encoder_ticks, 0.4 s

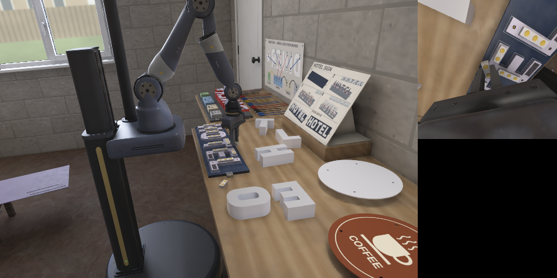R joints 8 43 115 1 22 39, 385 -42 61, 0 1 -100, -74 -67 -1, 15. Torso joints 565. Base. Camera 151 -1136 540, 10 92 -38, 99 -14 -7
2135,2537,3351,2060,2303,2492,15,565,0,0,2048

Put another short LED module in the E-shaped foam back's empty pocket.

2251,2506,3498,2052,2190,2743,8,565,0,0,2048
